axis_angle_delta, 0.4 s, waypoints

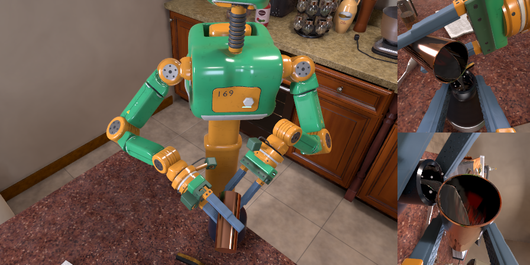R 477 -38 1085, 68 67 -29, 29 12 95, 48. L 392 -42 1061, 47 -65 -60, -82 -58 -1, 37. Camera 846 -128 1695, -75 2 -66, 3 100 0

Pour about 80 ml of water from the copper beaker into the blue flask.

right position: 0.0 0.0 0.1; rotation: -0.02 -1.00 0.00 1.4; gripper: 3.8
left position: 0.0 0.0 -0.1; rotation: 0.68 0.73 0.04 0.5; gripper: 2.7
